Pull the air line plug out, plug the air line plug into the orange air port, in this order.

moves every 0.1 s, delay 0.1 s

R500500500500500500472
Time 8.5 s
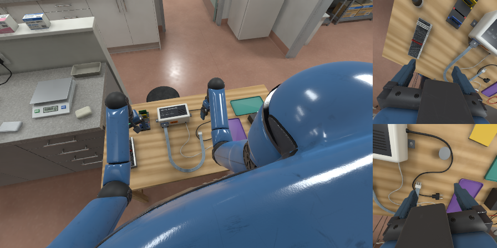C559 R533693383500600500585500553094e536647304 L436671341500600500585500553094e442637265

R492499497501501500500
R480498493502503501500
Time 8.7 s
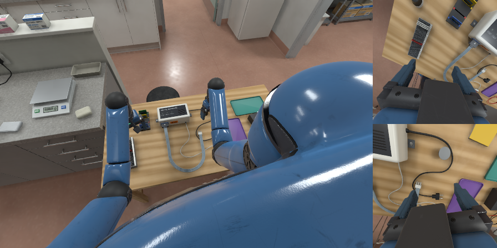C559 R533693383500600500585500553094e536647304 L436671341500600500585500553094e442637265

R467498488503505501500
R456498484503507502500
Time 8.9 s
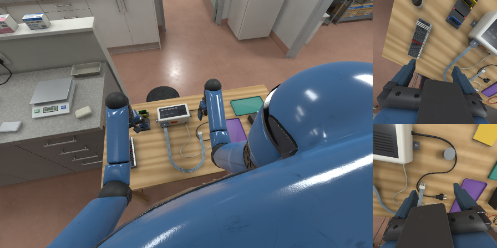C559 R527692381499600502586499550084e535647302 L436671341500600500585500553094e442637265

R451498482504507502500
R451499482504507502500
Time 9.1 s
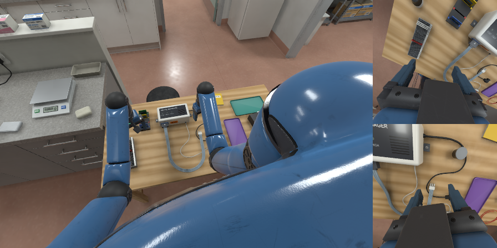C559 R517692377498600505589499545066e533649298 L436671341500600500585500553094e442637265

R451499483504508502500
R451500484504508502500
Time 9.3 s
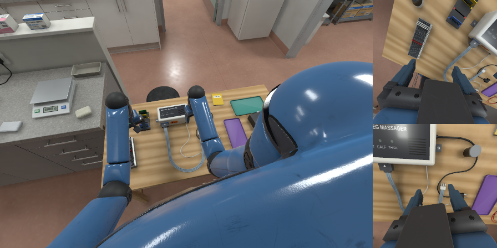C559 R506692374498600508592498540066e531650295 L436671341500600500585500553094e442637266

R451501485504507503500
R451502485504507503500
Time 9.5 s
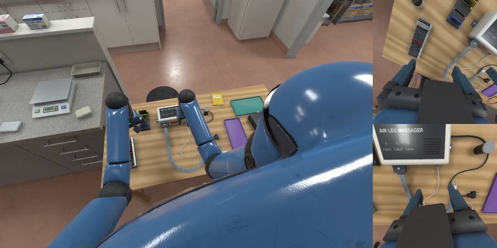C559 R495692370497599512594498535066e529650292 L436671341500600500585500553094e442637265

R450505487505507502500
R451508488505507502500
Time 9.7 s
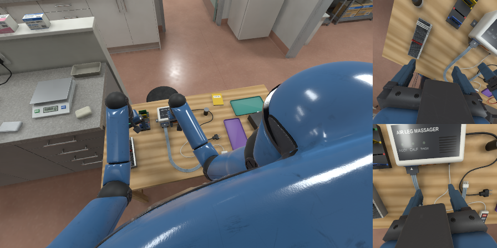C559 R484693367497599515596499529066e527650290 L436671341500600500585500553094e442637265

R458510492503507502500
R471513498502505502500
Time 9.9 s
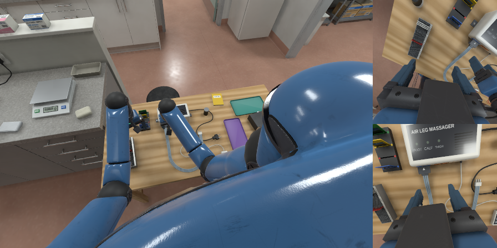C559 R473695365496598519597499524066e524650290 L436671341500600500585500553094e442637266

R484511502502503502500
R494507503
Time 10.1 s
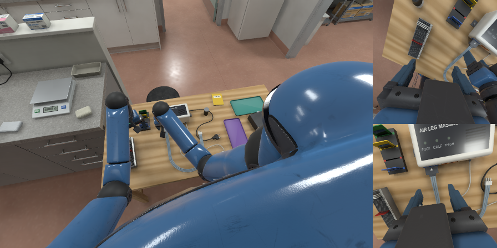C559 R468698365496598521598499521066e521649291 L436671341500600500585500553094e442637266

R499503502
hold
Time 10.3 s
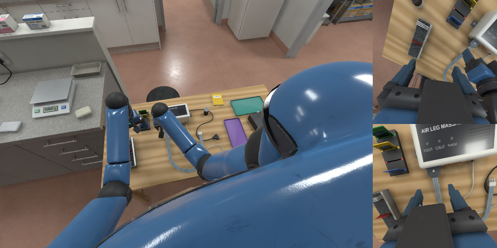C559 R467699365496598521598500520066e521649291 L436671341500600500585500553094e442637265

hold
hold
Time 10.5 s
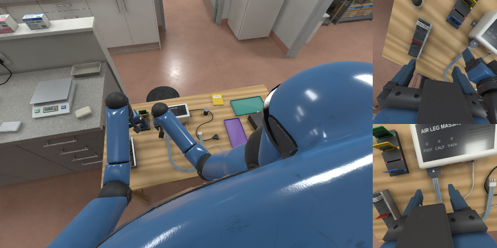C559 R467699365496598521598500520066e520649291 L436671341500600500585500553094e442637265

R499508507
R499516514
